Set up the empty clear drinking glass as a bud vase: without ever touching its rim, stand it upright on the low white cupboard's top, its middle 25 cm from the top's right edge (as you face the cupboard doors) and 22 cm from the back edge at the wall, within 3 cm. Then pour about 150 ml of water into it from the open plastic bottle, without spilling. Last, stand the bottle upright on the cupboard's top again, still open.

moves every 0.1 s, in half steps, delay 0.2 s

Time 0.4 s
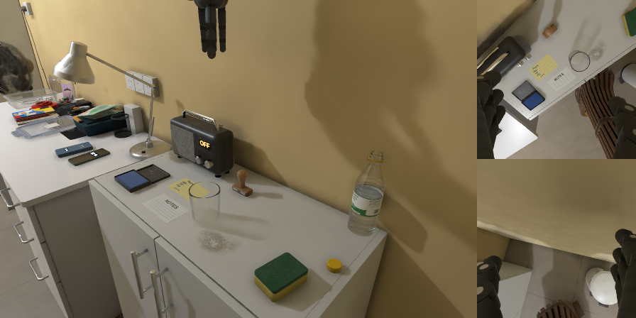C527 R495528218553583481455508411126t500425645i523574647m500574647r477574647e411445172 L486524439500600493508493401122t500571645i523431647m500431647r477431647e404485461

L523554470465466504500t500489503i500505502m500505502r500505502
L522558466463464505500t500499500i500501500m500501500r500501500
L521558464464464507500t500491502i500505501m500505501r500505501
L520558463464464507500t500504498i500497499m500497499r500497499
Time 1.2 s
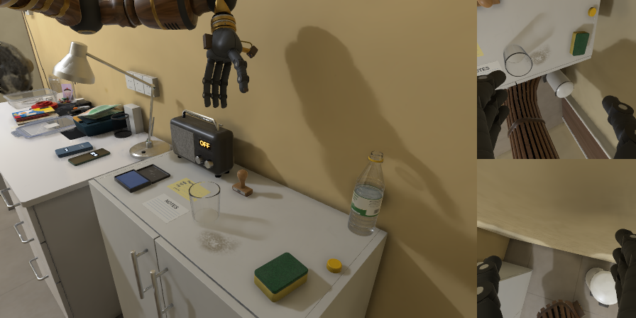C527 R495528218553583481455508411126t500425645i523574647m500574647r477574647e411445172 L496548423510582444558450436110t500563646i523436647m500436647r477436647e404505458

L516552462469458503500
L514550463469458503500
L510546464472458504500t500501500
L508542465474456505500
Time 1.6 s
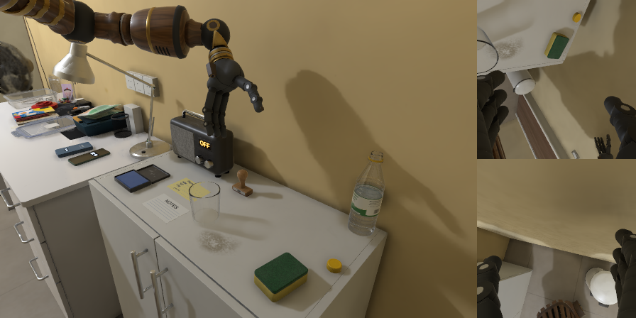C527 R495528218553583481455508411126t500425645i523574647m500574647r477574647e411445172 L500560414527567431575440471115t500567645i523434647m500434647r477434646e399510456

L505540466474456505500
L501538468475454503500
L496536472478454504500
L488532474478454504500
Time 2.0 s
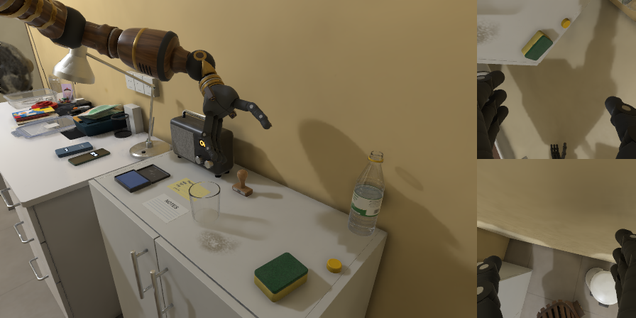C527 R495528219553583481455508411126t500425645i523574647m500574647r477574647e411445172 L502569407549555432580441511116t500568645i523434646m500434646r477434646e392511456

L480528475476454505500
L473526478477454506500
L467524480479452506500
L472516487484462504500
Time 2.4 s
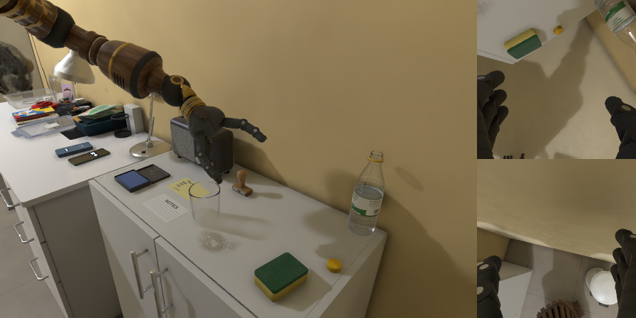C527 R495528218553583481455508411126t500425645i523574647m500574647r477574647e411445172 L498576401569546444572450548116t500568645i523434646m500434646r477434646e384511455

L481508494492478503500
L489504498496488501500
L489508500497490503500
L488510502498492505500
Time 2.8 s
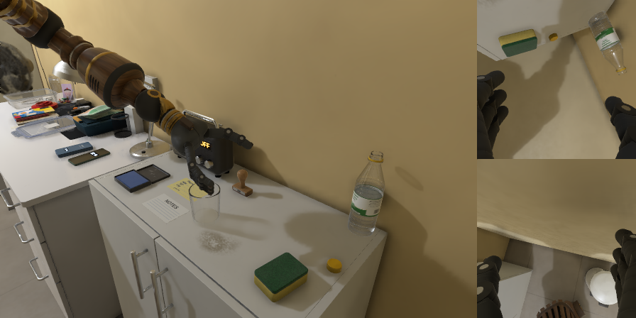C527 R495528218553583481455508411126t500425645i523574647m500574647r477574647e411445172 L493579400579544456561456566116t500568645i523434646m500434646r477434646e379511454

L487506500497490503500
L489500498496490500500
L489498498496490500500e490502497
L489502500496490500500e494496502
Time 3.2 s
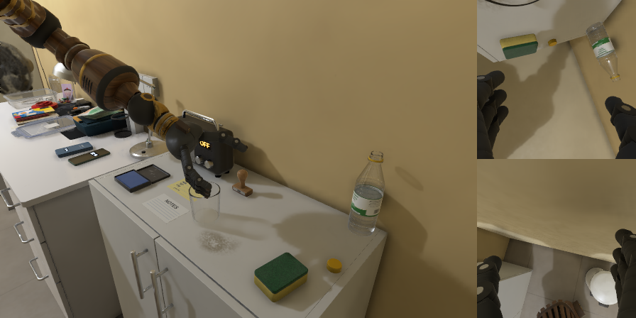C527 R495528219553583481455508411126t500425645i523574647m500574647r477574647e412444172 L491580400581544461557459572116t500568645i523434646m500434646r477434646e376512453

L485506499494488502500e489500500
L469510503489472506500e471502491
L449514506486458509500e451510482
L438518512487452511500e442514475
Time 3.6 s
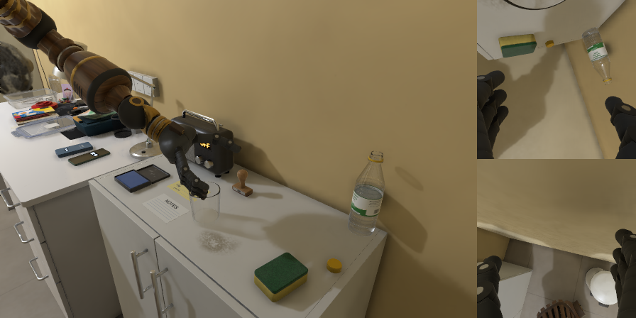C527 R495528219553583481455508411126t500425645i523574647m500574647r477574647e411444172 L487581400585544470547465581116t500568645i523434646m500434646r477434646e372512452

L439518519485452512500e439518469
L441520520485452512500e434524460
L444524521486452514500
L445528518484452514500
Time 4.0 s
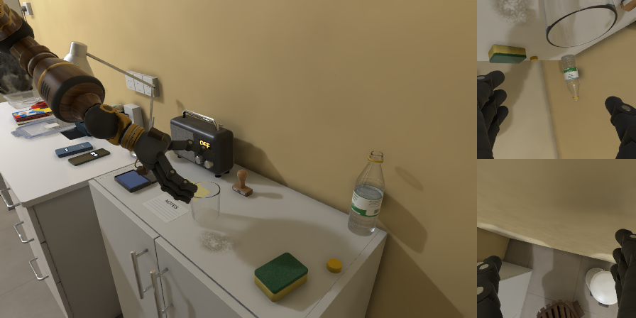C527 R495528218553583481455508411126t500425645i523574647m500574647r477574647e411444172 L474586404587550497516478596116t500568645i523434646m500434646r477434646e359516445

L449530512482454515500
L453532505480458514500
L459530498478462515500
L468524495481470511500
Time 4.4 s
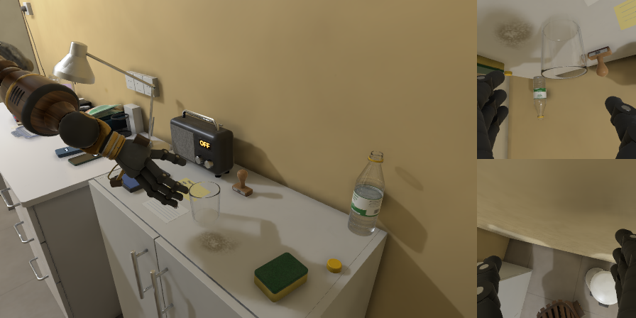C527 R495528218553583481455508411126t500425645i523574647m500574647r477574647e411444172 L462593407578560518483491598116t500568645i523434646m500434646r477434646e345525430

L480518492488480507500
L492510495495490504500
L497502499
hold
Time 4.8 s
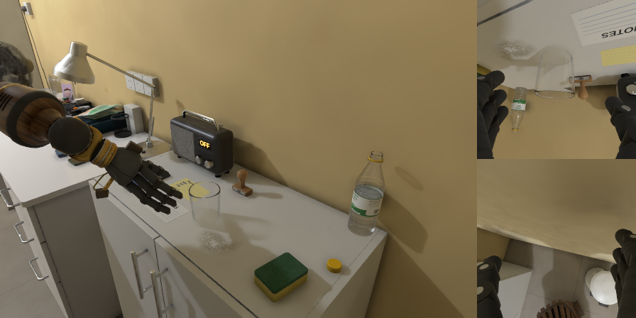C527 R495528218553583481455508411126t500425645i523574647m500574647r477574647e411444172 L457597406570567524467500595116t500568645i523434646m500434646r477434646e340530420

hold
L510508505t500495500i500505500m500505500r500505500
L522520507t500490500i500510500m500510500
L536532510i500505500m500505500r500505500
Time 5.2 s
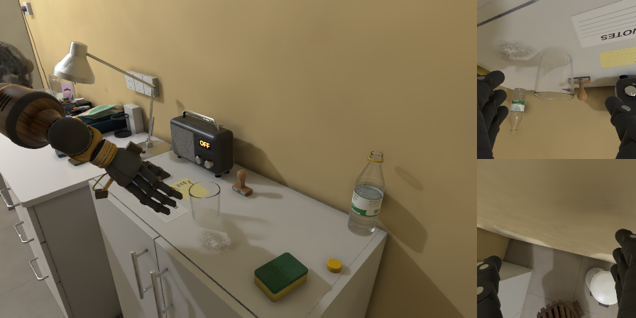C527 R495528218553583481455508411126t500425645i523574647m500574647r477574647e411444172 L457598406570567524468500595114t500567645i523435647m500435646r477435646e340531420

L548542514498502501500t500498500i500505500m500505500r500505500
L556548518t500501500i500503500m500503500r500505500
L558550517t500501500r500505500
L548542514t500498499r500503500
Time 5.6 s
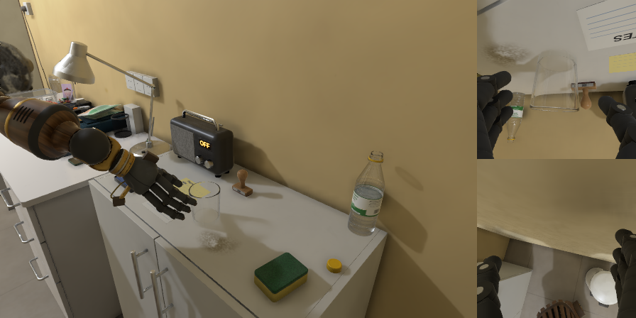C527 R495528218553583481455509411126t500425645i523574647m500574647r477574647e411445172 L467607410570567524468500595100t500561645i523442646m500442646r477442646e347541415

L536532510t500499499r500501500
L524522508t500496500i500503500m500503500r500503500
L515514505t500498500i500501500m500501500r500501500
L508506504t500496501i500502501m500502501r500502501
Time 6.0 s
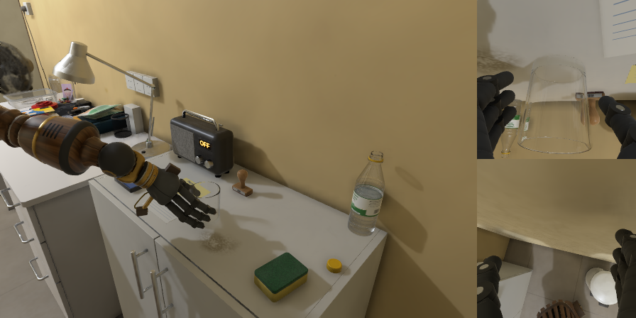C527 R495528218553583481455508411126t500425645i523574647m500574647r477574647e411444172 L476615412570567523468500595097t500559645i523444646m500444646r477444646e354549411

L503502501t500499500i500499500m500499500r500499500
hold
Lt500497500i500504500m500504500r500504500
Lt500489500i500512500m500512500r500512500
Lt500488500i500512500m500512500r500512500
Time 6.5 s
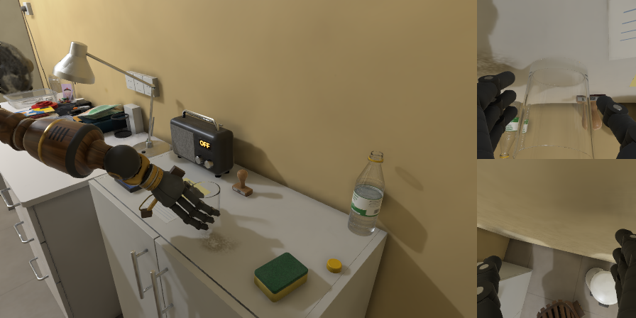C527 R495528219553583481455508411126t500425645i523574647m500574647r477574647e411444172 L477616413570567523468500595094t500557645i523445647m500445647r477445647e355550410

Li500512500m500512500r500512500
Lt500494500i500512500m500512500r500512500
Lt500496500i500511500m500511500r500511500
Lt500507500i500505500m500499500r500505500
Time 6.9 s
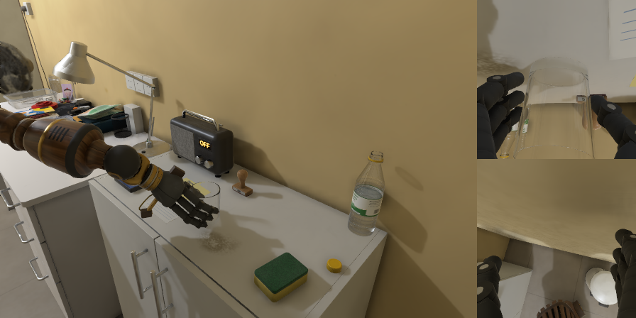C527 R495528218553583481455508411126t500425645i523574647m500574647r477574647e411444172 L477616413570567523468500595071t500547645i523458647m500457647r477458647e355550410

Lt500499500i500501500m500501500r500501500
Lt500488499i500503499m500504499r500503499
Lt500479498i500509499m500511499r500509499
Lt500477497i500511498m500512498r500512498
Lt500477497i500514498m500514498r500515498
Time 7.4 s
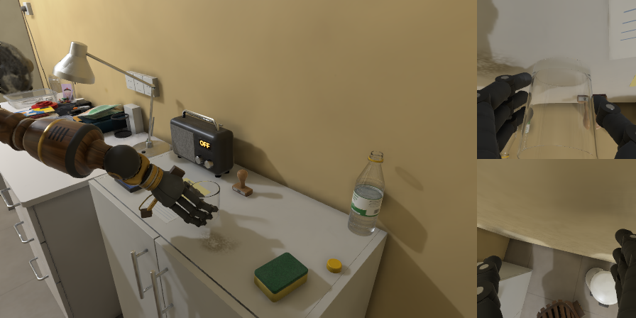C527 R495528218553583481455508411126t500425645i523574647m500574647r477574647e411444172 L477616413570567523468500595069t500547645i523464647m500461647r477463647e355550410

Li500514498m500515498
hold
Lt500477497
L500496500
L502484499
L508472497
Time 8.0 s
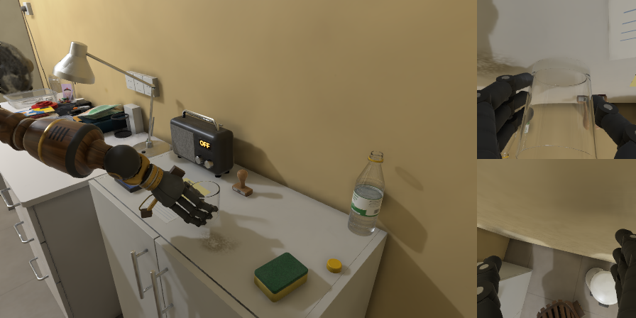C527 R495528218553583481455508411126t500425645i523574647m500574647r477574647e411444172 L477616413570567523468500595067t500546645i523465647m500462647r477464647e355550410

L527466492
L551464483500502500500
L576478476500504500500
L593492470502506499500
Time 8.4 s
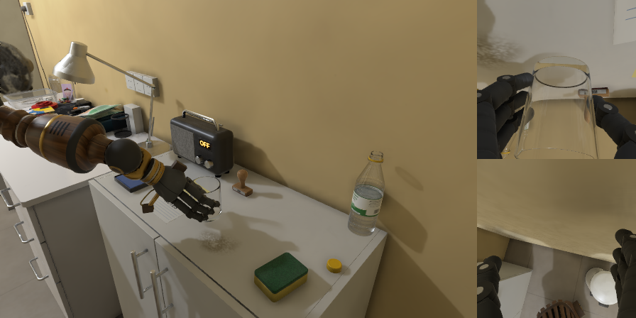C527 R495528219553583481455508411126t500425645i523574647m500574647r477574647e411444172 L480611412570567523468500595067t500546645i523466647m500462647r477465647e357550412

L595500469500506500500
L586504472500504500500
L561518480
L536530487499502498500
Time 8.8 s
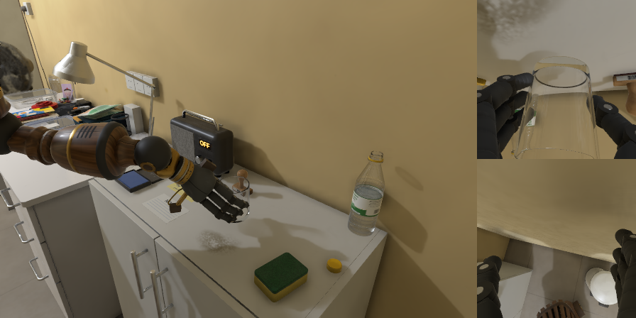C527 R495528218553583481455508411126t500425645i523574647m500574647r477574647e411444172 L502609405571567521472500596067t500546645i523466647m500462647r477465647e377564398

L513528495
L502520499
R498498501 L498510501
R497500499 L497502499
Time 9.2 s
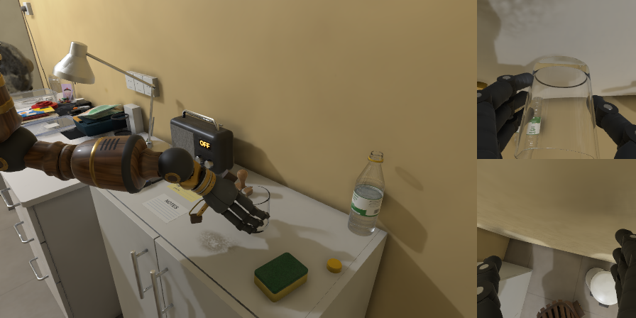C527 R495528219553583481455508411126t500425645i523574647m500574647r477574647e411446171 L509615403572567520473500596067t500546645i523466647m500462647r477465647e382566393

R499500498
hold
L498504501t500482498i500509498m500510498r500510498
Lt500494500i500503500m500503500r500503500
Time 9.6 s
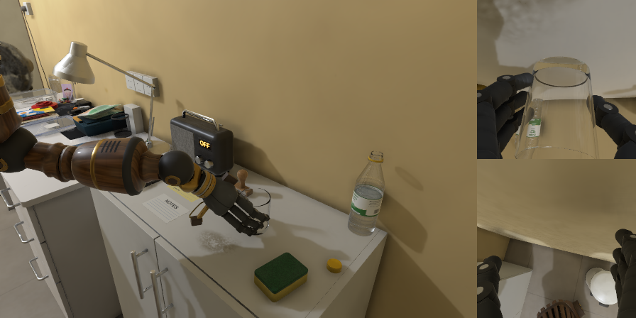C527 R495528218553583481455509411126t500425645i523574647m500574647r477574647e411447171 L509615403572567520474500596067t500546645i523466646m500462647r477465647e382566393

Lt500501500i500499500m500499500r500499500
L498502501t500502500i500498500m500498500r500498500
Lt500503500i500497500m500497500r500497500
Lt500503500i500496500m500496500r500496500
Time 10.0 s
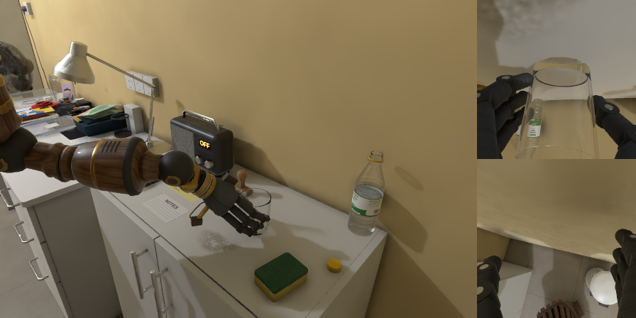C527 R495528218553583481455508411126t500425645i523574647m500574647r477574647e411446171 L509616403572567520474500596070t500548645i523465646m500461647r477463647e382566393

Lt500511500i500483500m500487500r500484499
Lt500509500i500485500r500486499
Lt500504500
Lt500498500m500497500r500496500
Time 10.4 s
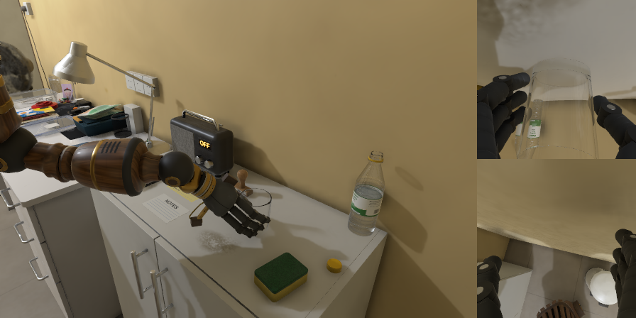C527 R495528218553583481455508411126t500425645i523574647m500574647r477574647e411446171 L509616403572567520473500596078t500552645i523459647m500456647r477458647e382566393

Lt500497500
hold
R500500500 L498498501t500502500i500497500m500497500r500497500
R505500502 L496490500t500509500i500490500m500490500r500491500
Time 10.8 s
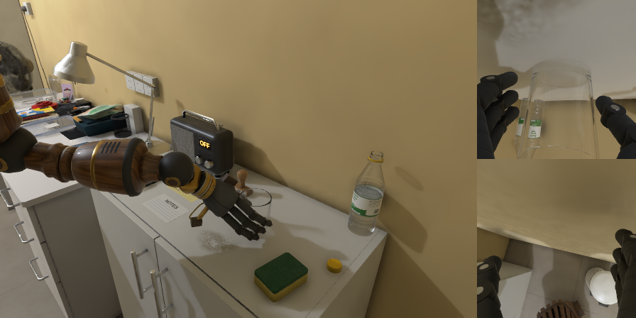C527 R495528218553583481455508411126t500425645i523574647m500574647r477574647e411446171 L509616403572567520474500596090t500555645i523448646m500448647r477447647e382566393

L489476498m500491500r500491500
L477456496
L469440492
R495498498 L476420492
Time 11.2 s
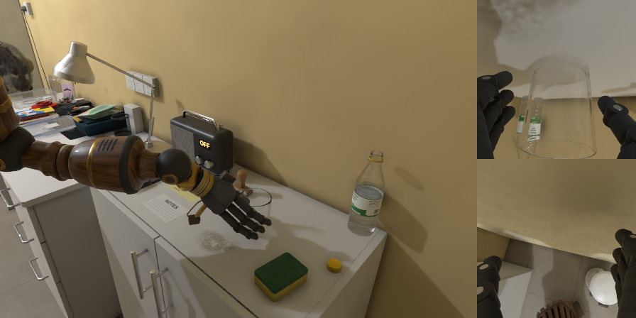C527 R495528219552583481455508411126t500425645i523574647m500574647r477574647e412443172 L507612403572567520473500596104t500561645i523440647m500439647r477440647e379565395

L495410493
L536428493
L576452493499498503500
L597474492
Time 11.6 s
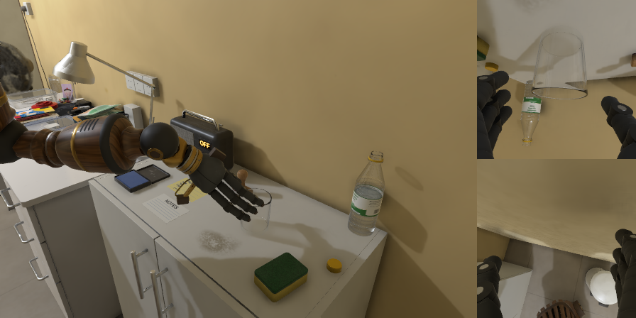C527 R495528218553583481455509411126t500425645i523574647m500574647r477574647e411445171 L503597401572567520473500596107t500563645i523438646m500439647r477438647e376563399

L603484490501498502500
L600490488
L598490487500496500500
L596490488
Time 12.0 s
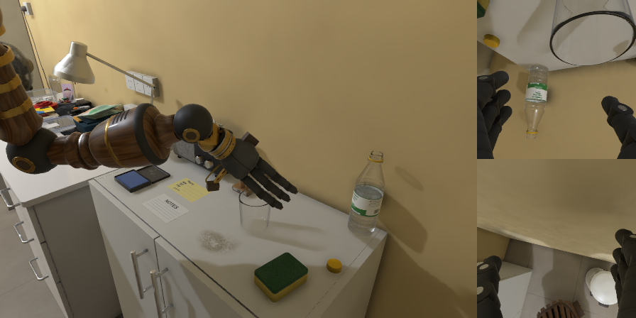C527 R495528219553583481455508411126t500425645i523574647m500574647r477574647e411445171 L523590400571568521472500596107t500563645i523438646m500439647r477438647e398567392

L592492489
R500500500 L580492492500498500500
R500500500 L565494491
L544496492
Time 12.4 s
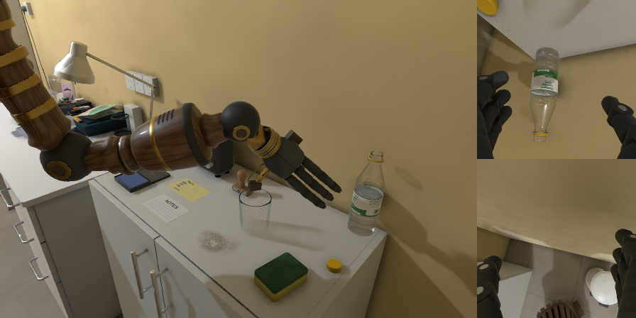C527 R495528219553583481455509411126t500425645i523574647m500574647r477574647e411446171 L547588398570568522470500595107t500563645i523438646m500439647r477438647e424564383

L524496495
L510496498
hold
L498500501
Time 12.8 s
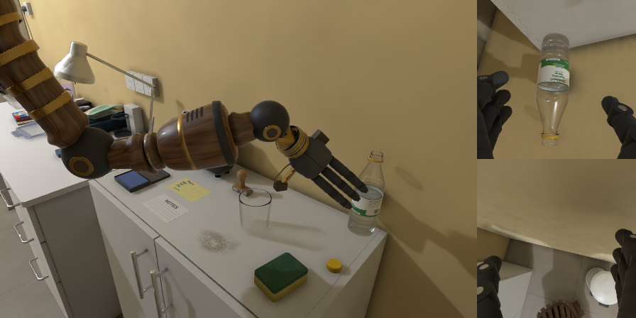C527 R495528218553583481455508411126t500425645i523574647m500574647r477574647e411445171 L556587396570568523469500595107t500563645i523438646m500439647r477438647e430562381

L497500503
L499500503
hold
hold
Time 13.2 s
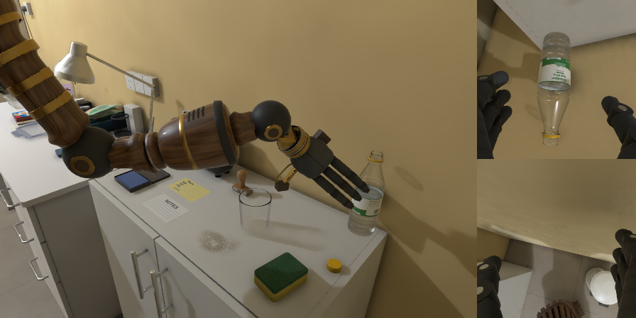C527 R495528219553583481455508411126t500425645i523574647m500574647r477574647e411445172 L556587396570568523469500595107t500563645i523438646m500439647r477438647e430562381

L497498499
hold
hold
hold
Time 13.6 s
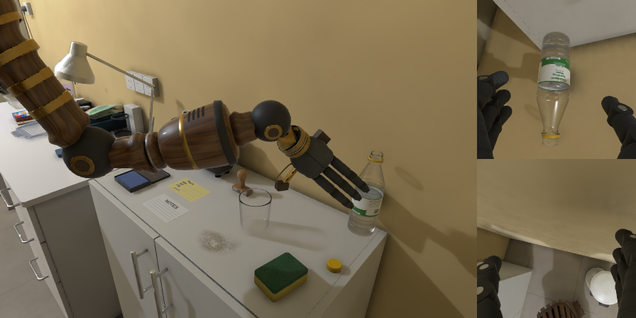C527 R495528219553583481455508411126t500425645i523574647m500574647r477574647e412444172 L556587396570568523469500595107t500563645i523438646m500439647r477438647e430562381

R497498499
R500498500 L499498503
R503500501 L506504504t500490500i500509500m500507500r500508500
L517514505t500486500i500512500m500511500r500511500
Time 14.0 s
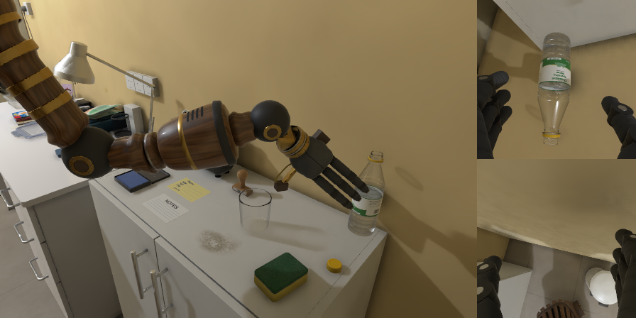C527 R494528218553583481455509411126t500425645i523574647m500574647r477574647e411445172 L555587396570568523469500595107t500563645i523438646m500439647r477438647e430562381

R503500501 L531524508498496501500t500488500i500512500m500511500r500511500
R500498500 L542536510498492501500i500505500m500504500r500504500
L552544513500492500500t500496500i500504500m500504500r500505500
L556548513502494499500t500505500m500501500r500501500
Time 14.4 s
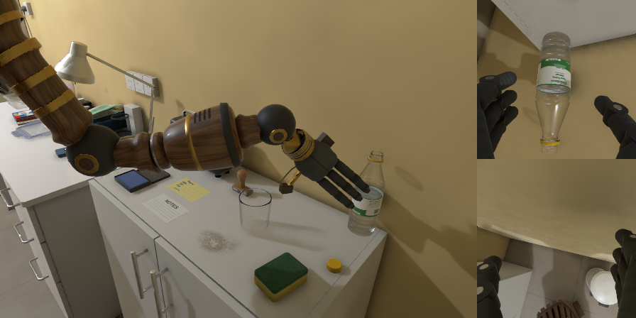C527 R495528219553583481455508411126t500425645i523574647m500574647r477574647e412443173 L560591398569568524467500594086t500552645i523450646m500449647r477449647e436560381

R497500499 L553544510t500496501i500508500m500507500r500507500
L543536507500498500500t500498500i500501500m500503500r500502500
L531526508t500492500i500504500m500504500r500505500
L519516506t500499499i500498500m500499500r500499500
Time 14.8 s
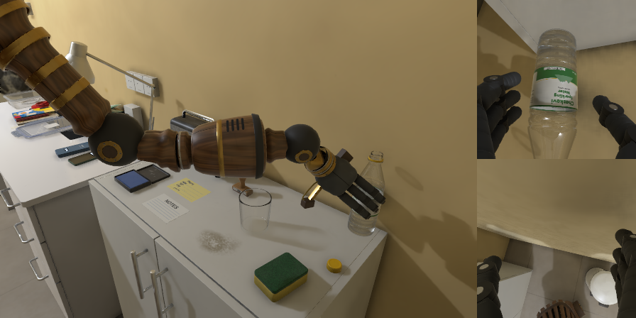C527 R495528219553583481455509411126t500425645i523574647m500574647r477574647e411445172 L572601401568568527463500593082t500552646i523454646m500452647r477453647e448552380

R498498501 L510508505i500498500
R499500498 L506502500
Lt500501500
hold
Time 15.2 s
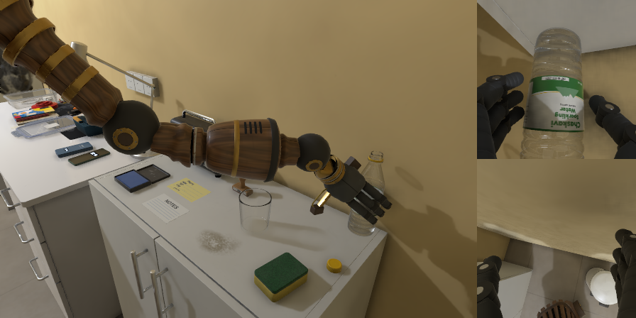C527 R495528219553583481455508411126t500425645i523574647m500574647r477574647e411446171 L576605402568568527463500593078t500549645i523454646m500453647r477453647e453549380

L497500499t500491500i500509500m500508500r500508500
Lt500488500i500512500m500511500r500512500
Lt500488500i500512500m500511500r500512500
R501500502 L499498503t500489500i500512500m500512500r500512500
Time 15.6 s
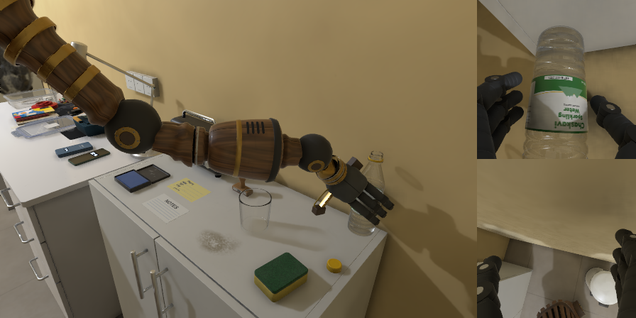C527 R495528218553583481455508411126t500425645i523574647m500574647r477574647e411446171 L576605401568568527463500593073t500546645i523457647m500456647r477456647e453549380

Lt500501500i500512500m500512500r500512500
Lt500496500i500501500m500502500r500501500
Lt500485498i500504499m500505499r500502499
Lt500473494i500506498m500507498r500504498
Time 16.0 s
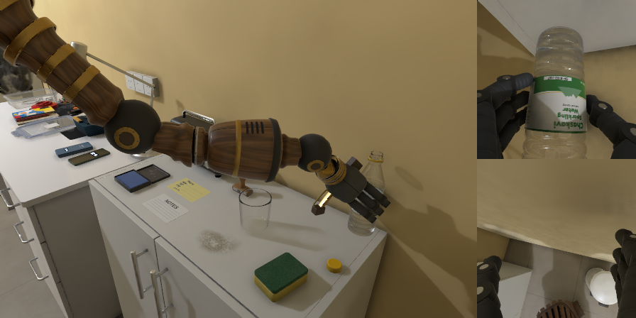C527 R495528219553583481455508411126t500425645i523574647m500574647r477574647e411445172 L576605402568568527463500593058t500540645i523466647m500464647r477468647e453549380

Lt500472493i500510498m500511497r500510497
L500500500t500473493i500515497m500516497r500514497
Li500516497m500518497r500515497
Lt500476493
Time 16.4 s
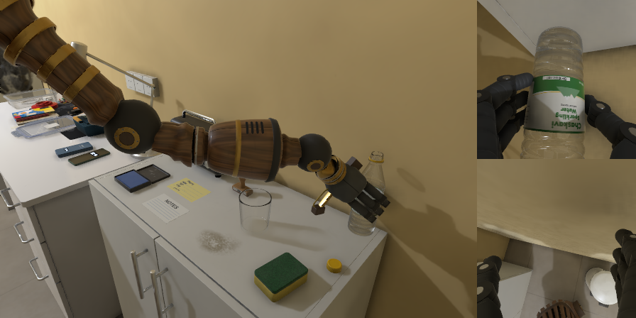C527 R495528219553583481455508411126t500425645i523574647m500574647r477574647e411445172 L576605402568568527463500593055t500536645i523466647m500463647r477467646e453549380

hold
hold
L495484498
R500498500 L491470493498500501500
